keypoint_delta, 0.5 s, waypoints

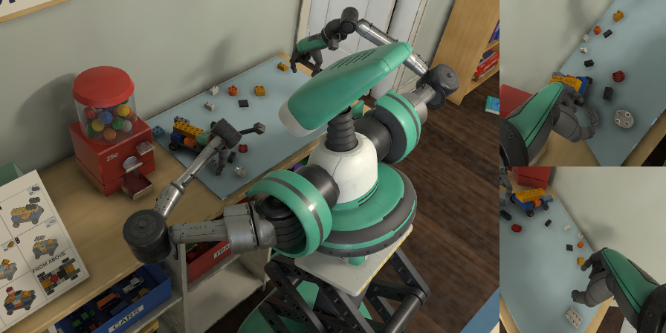R 233 963 1349, 2 100 -1, -94 2 33, 29, tips 15 16 124, 15 77 125, 7 43 74, -10 40 66, -21 39 59. L -30 1080 1061, -1 100 0, 38 0 -93, 37, tips 15 -11 124, 15 -82 126, 6 -44 74, -10 -40 66, -22 -39 59. Base. Camera 1140, 5 72 69, 100 -6 0

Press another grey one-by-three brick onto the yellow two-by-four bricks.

R500500500504500498496500501t500500500m500501499r500500499l500500499 L500527499499500508504500495t500494500i500506500m500500500r500500500l500500500 B500500500
